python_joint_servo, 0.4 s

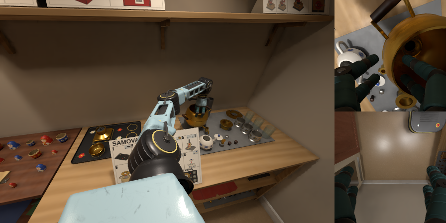R joints 25 127 -16 103 -54 95 91, 331 -477 1205, 0 0 -100, 0 100 0, 112, tips 19 -66 131, 19 66 131, -19 66 131, -19 -66 131. L joints 59 74 -50 49 -103 93 42, 420 660 981, 0 0 -100, 34 94 0, 36, tips 19 26 131, 19 -26 131, -19 -26 131, -19 26 131. Torso joints 740. Base. Head 78 36. Camera 71 87 1456, 17 79 -59, 98 -21 0
right.servo_j([0.437, 2.224, -0.281, 1.793, -0.945, 1.652, 1.583])
right.gripper.move(0.112)
right.move_thumb(0.019, -0.066, 0.131)
right.move_index(0.019, 0.066, 0.131)
right.move_middle(-0.019, 0.066, 0.131)
right.move_ring(-0.019, -0.066, 0.131)
left.servo_j([1.034, 1.291, -0.866, 0.860, -1.798, 1.615, 0.733])
left.gripper.move(0.036)
left.move_thumb(0.019, 0.026, 0.131)
left.move_index(0.019, -0.026, 0.131)
left.move_middle(-0.019, -0.026, 0.131)
left.move_ring(-0.019, 0.026, 0.131)
torso.move(0.740)
base.move(0.000, 0.000, 0.000)
head.move(1.362, 0.625)

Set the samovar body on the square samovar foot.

left.servo_j([0.891, 1.302, -0.882, 0.904, -1.717, 1.483, 0.769])
left.gripper.move(0.037)
left.move_thumb(0.019, 0.027, 0.131)
